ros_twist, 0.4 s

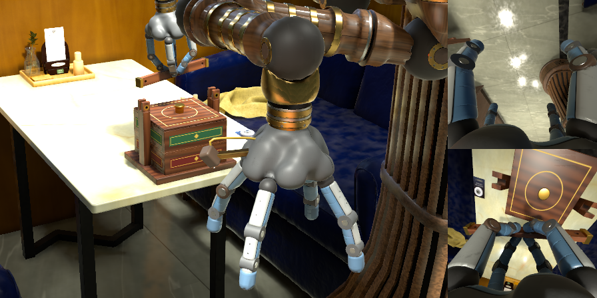R 480 -528 259, -12 -9 -99, 98 -19 -10, 15, tips 0 -18 177, 17 -1 177, -2 17 177, -17 1 176. L 490 642 359, 0 1 -100, 77 -64 -1, 195, tips 0 110 179, 110 0 179, 0 -110 179, -110 0 179. Base. Camera 769 1532 895, -19 -90 -39, -98 20 2

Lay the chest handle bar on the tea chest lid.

right_twist: {linear: {x: -0.011, y: 0.176, z: -0.018}, angular: {x: -0.02, y: 0.01, z: -0.56}}
right_gripper: {position: 0.000}
right_thumb: {thumb_x: 0.000, thumb_y: 0.000, thumb_z: 0.000}
right_index: {index_x: 0.000, index_y: 0.000, index_z: 0.000}
right_middle: {middle_x: 0.003, middle_y: 0.000, middle_z: -0.002}
right_ring: {ring_x: 0.000, ring_y: 0.000, ring_z: 0.000}
left_twist: {linear: {x: 0.000, y: 0.000, z: 0.000}, angular: {x: 0.00, y: 0.00, z: 0.00}}
left_gripper: {position: 0.195}
left_thumb: {thumb_x: 0.000, thumb_y: 0.000, thumb_z: 0.000}
left_index: {index_x: 0.000, index_y: 0.000, index_z: 0.000}
left_middle: {middle_x: 0.000, middle_y: 0.000, middle_z: 0.000}
left_ring: {ring_x: 0.000, ring_y: 0.000, ring_z: 0.000}
cmd_vel: {linear: {x: 0.000, y: 0.000}, angular: {z: 0.000}}
